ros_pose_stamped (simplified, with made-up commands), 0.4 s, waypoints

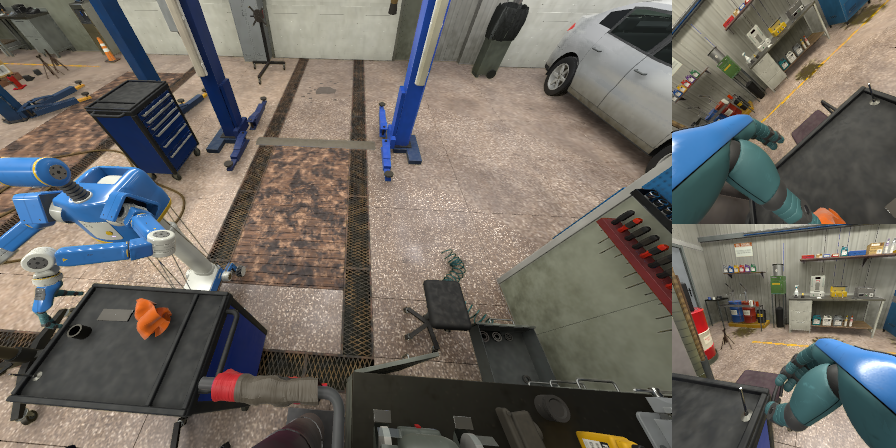R 670 -184 1281, 13 67 -73, 99 -12 7, 26, tips 16 27 123, 21 66 124, 4 69 125. L 545 256 1407, 0 0 -100, -100 0 0, 96, tips 15 12 123, 21 -106 124, 4 -106 125. Base. Camera 740 1269 2273, -60 -3 -80, -6 100 1
right_pose: {position: {x: 0.6702, y: -0.1836, z: 1.2811}, orientation: {x: -0.689, y: -0.624, z: -0.296, w: 0.220}}
right_gripper: {position: 0.0255}
right_thumb: {thumb_x: 0.0157, thumb_y: 0.0272, thumb_z: 0.1234}
right_index: {index_x: 0.0211, index_y: 0.0661, index_z: 0.1245}
right_middle: {middle_x: 0.0042, middle_y: 0.0694, middle_z: 0.1250}
left_pose: {position: {x: 0.5454, y: 0.2559, z: 1.4070}, orientation: {x: 0.707, y: -0.707, z: -0.001, w: 0.001}}
left_gripper: {position: 0.0960}
left_thumb: {thumb_x: 0.0151, thumb_y: 0.0119, thumb_z: 0.1231}
left_index: {index_x: 0.0212, index_y: -0.1056, index_z: 0.1243}
left_middle: {middle_x: 0.0041, middle_y: -0.1061, middle_z: 0.1253}
base: {forward: 0.0000, left: 0.0000, turn_left: 0.000}

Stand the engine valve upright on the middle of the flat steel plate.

right_pose: {position: {x: 0.7222, y: -0.1457, z: 1.2083}, orientation: {x: -0.626, y: -0.516, z: -0.473, w: 0.344}}
right_gripper: {position: 0.0318}
right_thumb: {thumb_x: 0.0151, thumb_y: 0.0234, thumb_z: 0.1244}
right_index: {index_x: 0.0211, index_y: 0.0701, index_z: 0.1255}
right_middle: {middle_x: 0.0042, middle_y: 0.0702, middle_z: 0.1254}
left_pose: {position: {x: 0.5455, y: 0.2562, z: 1.4071}, orientation: {x: 0.707, y: -0.707, z: 0.000, w: 0.000}}
